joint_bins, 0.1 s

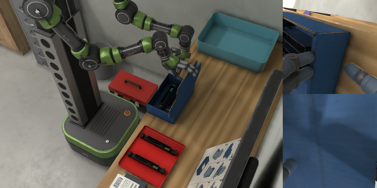R joints -35 16 91 -11 -90 34, 635 51 244, 87 -1 -50, 50 -1 87, 91, tips 0 -54 146, 12 53 147, -12 53 147. L joints 9 8 78 5 -87 -94, 517 179 66, 6 -71 -70, -7 70 -71, 41, tips 0 29 145, 12 -30 147, -12 -30 147. Torso joints 760. Base. Camera 1010 -933 1522, -33 49 -80, 86 50 -5

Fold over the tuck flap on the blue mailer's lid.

128 128 128 128 129 128 185 128 128 128 128 128 128 128 128 128 128 128 128 128 128 128 80 128 128 128 128 128 128 128 129 128 128 128 128 128
